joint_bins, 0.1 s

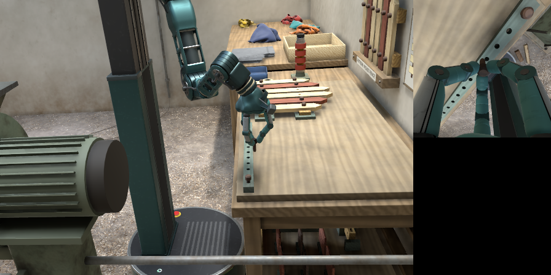R joints 61 17 108 37 -102 129, 329 -319 891, 1 -1 -100, -100 -9 0, 11, tips 0 -13 151, 14 8 151, -10 6 151. Torso joints 686. Base. Camera 347 -1400 1401, -13 90 -42, 99 11 -9

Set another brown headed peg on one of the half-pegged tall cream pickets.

117 121 140 127 126 135 53 128 129 127 126 127 126 129 127 126 128 128 128 128
